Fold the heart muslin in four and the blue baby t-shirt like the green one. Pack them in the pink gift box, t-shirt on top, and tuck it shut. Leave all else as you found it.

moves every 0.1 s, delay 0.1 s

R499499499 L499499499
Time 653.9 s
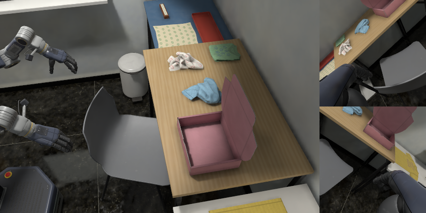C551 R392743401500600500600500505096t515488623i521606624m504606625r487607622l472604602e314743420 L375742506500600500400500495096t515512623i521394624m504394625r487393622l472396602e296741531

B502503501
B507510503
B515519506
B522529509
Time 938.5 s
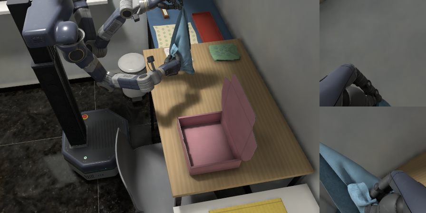C551 R513727518509517598599492493000t515538625i524550625m507551627r490540563l479539557e427761508 L519670534590543498457590492000t513453623i522459622m506447627r490457556l478458551e413732537

R499489489492504493500i494481490m496476484r500500497l500500498 L496500510500499501500
R500488488491505492500t507546473r500501497l500500498 L496501510
R499487488491505492500l500500498 L496501511
R499486488491505492500r500501498l500501498 L495502511500500501500
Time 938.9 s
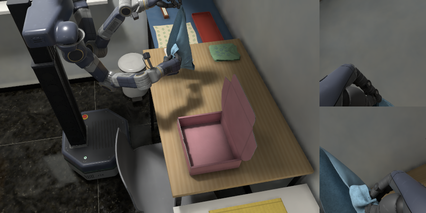C551 R514723512517528595597480488000t515538625i524550625m507551627r490541559l479540554e431760507 L518671537589545499455589492000t513453623i522459622m506447627r490457556l478458551e413733538

R500484489490504492500r500501498l500501498 L495503510
R500484488489505491500 L495503510500500501500
R499483488489505491500r500501499l500501499 L495504510
R499482489489505491500r499501499 L495504509500499501500
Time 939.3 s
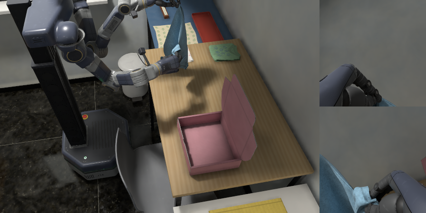C551 R515717506528539588593465485000t515538625i524550625m507551627r490542557l478541551e435759506 L516672542589546499454588492000t513453623i522459622m506447627r490457556l478458551e413735539

R500481490489506490500 L495505508500499501500
R500481491489506490500r500501499 L495505508
R499481491489505490500 L495506508500500501500
R499481491489505490500 L495507508
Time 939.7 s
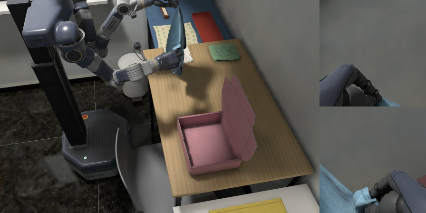C551 R516709501542547578585450485000t515538625i524550625m507551627r490543556l478542551e439757505 L514675545588547500453588492000t513453623i522459622m506447627r490457556l478458551e412737541

R500480492489506490500 L495507506500500501500
R500479493489506491500e511492501 L495507505500500501500
R499479494489505491500e511492501 L495507505500499501500
R499480495489505490500e509494499 L495508504500499501500
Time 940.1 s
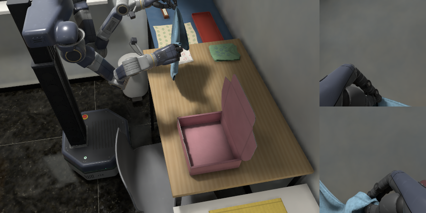C551 R517701497555552565576436488000t515538625i524550625m507551627r490543556l478542551e444754504 L513678547587549500452587491000t513453623i522459622m506447627r490457556l478458551e411739542

R499481495489506490500 L495508503500500501500
R499481496490505491500 L495507503500500501500e495503500
R499481497490505492500 L496507502
R499482498490505492500 L496507501500500501500
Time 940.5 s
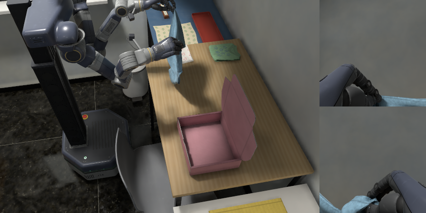C551 R518693494567553552565424494000t515538625i524550625m507551627r490543556l478542551e448751504 L511682548587550501450586491000t513453623i522459622m506447627r490457556l478458551e408742543

R499482499491505492500 L496507501
R499483499492504492500 L496507500500499501500
R499485500492504493500 L496507500
R499486500492504493500 L497506499500500501500
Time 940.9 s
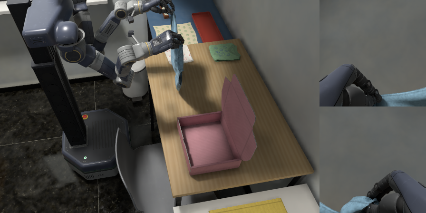C551 R518686493576551540555417500000t515538625i524550625m507551627r490543556l478542551e450749503 L510686548586551501449586491000t513453622i522459622m506447627r490457556l478458551e406744544

R499487501493503494500 L497505499
R499488501494503495500 L497505499
R499489501495503495500 L497504500
R498491502496502496500 L498503500
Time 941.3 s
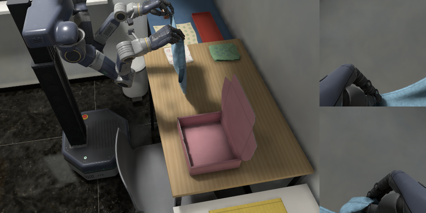C551 R519680492582548531548413506000t515538625i524550625m507551627r490543556l478542551e452748503 L509688547585552501448585491000t513453622i522459622m506447627r490457556l478458551e404745545

R498495502 L498501500
hold
hold
hold
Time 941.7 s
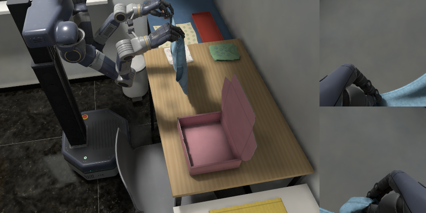C551 R519679492584546529546412508000t515538625i524550625m507551627r490543556l478542551e452748503 L509689547585552501448585491000t513453622i522459622m506447627r490457556l478458551e404746545

hold
hold
hold
hold
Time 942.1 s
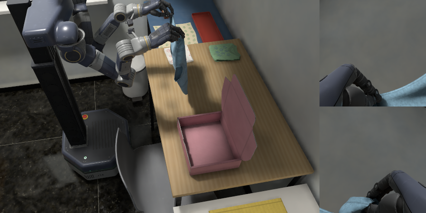C551 R519679492584546529546412508000t515538625i524550625m507551627r490543556l478542551e452748503 L509689547585552501448585491000t513453622i522459622m506447627r490457556l478458551e404746545

hold
hold
hold
hold
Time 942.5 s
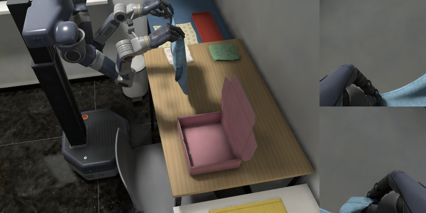C551 R519679492584546529546412508000t515538625i524550625m507551627r490543556l478542551e452748503 L509689547585552501448585491000t513453622i522459622m506447627r490457556l478458551e404746545

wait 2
B499500500
B492500500
B479500500
L495498501500500500500 B464500500
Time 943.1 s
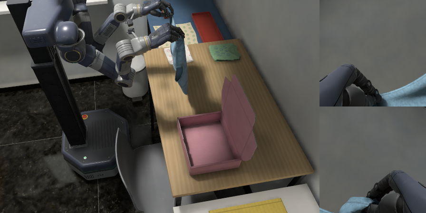C551 R518679492584547529546412508000t515538625i524550625m507551627r490543556l478542551e451748502 L509689547585552501448585491000t513453622i522459622m506447627r490457556l478458551e403746545

B452500500
B444500500
B441500499
B443500499
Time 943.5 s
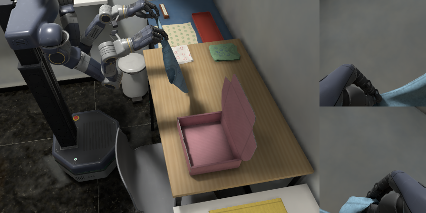C551 R498679488584546529546411508000t515538625i524550625m507551627r490543556l478542551e432748499 L488689543585552501448585491000t513453622i522459622m506447627r490457556l478458551e383746541

B449500500
B458500500
B470500500
B485500500
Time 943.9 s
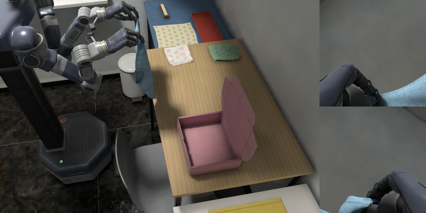C551 R475679484584546529546411508000t515538625i524550625m507551627r490543556l478542551e410748495 L466689539585552501448585491000t513453622i522459622m506447627r490457556l478458551e362746537

hold
hold
hold
hold
